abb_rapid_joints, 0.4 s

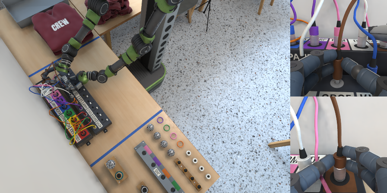R joints -14 22 47 109 -28 -26, 768 -34 878, 99 0 -14, 1 -99 10, 10, tips 0 -13 144, 12 13 146, -12 15 147. L joints -12 13 46 133 -39 -53, 692 67 839, 100 0 0, 0 -100 -6, 6, tips 0 12 144, 12 -11 146, -12 -13 147. Torso joints 664. Base. Camera 697 696 2020, -29 -22 -93, -77 63 9
T_ROB_R: MoveAbsJ [-14.0,22.0,47.3,109.1,-27.7,-25.5], vmax, fine, tool0;
T_ROB_R: g_MoveTo 10.2;
T_ROB_R: Set_thumb [0.0,-13.2,144.3];
T_ROB_R: Set_index [11.5,12.8,145.9];
T_ROB_R: Set_middle [-11.5,15.4,146.5];
T_ROB_L: MoveAbsJ [-12.2,13.5,45.5,132.6,-39.2,-53.5], vmax, fine, tool0;
T_ROB_L: g_MoveTo 6.3;
T_ROB_L: Set_thumb [0.0,11.9,144.3];
T_ROB_L: Set_index [11.5,-10.6,146.3];
T_ROB_L: Set_middle [-11.5,-12.5,146.8];
Set_torso [664.4];
Set_base [0.0,0.0,0.0];

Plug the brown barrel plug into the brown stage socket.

T_ROB_R: MoveAbsJ [-14.0,23.0,43.7,112.9,-28.4,-29.6], vmax, fine, tool0;
T_ROB_R: g_MoveTo 0.0;
T_ROB_R: Set_thumb [0.0,5.6,135.5];
T_ROB_R: Set_index [11.5,-1.9,139.9];
T_ROB_R: Set_middle [-11.5,-2.0,139.5];
T_ROB_L: MoveAbsJ [-12.1,15.3,40.9,132.9,-39.6,-53.1], vmax, fine, tool0;
T_ROB_L: g_MoveTo 0.0;
T_ROB_L: Set_thumb [0.0,-6.6,135.6];
T_ROB_L: Set_index [11.5,5.2,139.2];
T_ROB_L: Set_middle [-11.5,5.8,138.7];
Set_torso [663.5];
